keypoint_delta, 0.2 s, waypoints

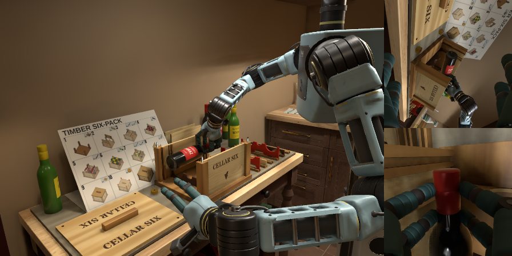R 46 406 1136, -24 86 46, 60 50 -62, 20, tips 18 -19 129, 19 18 130, -19 19 131, -19 -18 131. L -25 362 582, -41 32 86, -48 -87 9, 112, tips 19 66 131, 19 -66 131, -19 -66 131, -19 66 131. Base. Camera 533, -1 27 96, 100 3 0

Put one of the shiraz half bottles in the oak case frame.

R499536505504509486485494504t500522490i500465480m500462476r500536478 L501500500499500499499500499 B500500500
